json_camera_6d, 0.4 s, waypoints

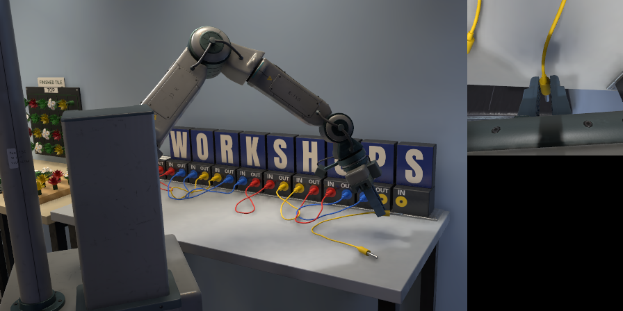R 351 130 1195, 48 87 5, 34 -24 91, 12. Base. Camera 1371, -5 -97 -23
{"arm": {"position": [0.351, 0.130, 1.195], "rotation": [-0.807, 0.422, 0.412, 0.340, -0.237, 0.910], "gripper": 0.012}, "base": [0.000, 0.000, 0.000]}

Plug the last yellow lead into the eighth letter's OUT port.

{"arm": {"position": [0.354, 0.122, 1.247], "rotation": [-0.809, 0.563, -0.169, -0.333, -0.202, 0.921], "gripper": 0.000}, "base": [0.000, 0.000, 0.000]}
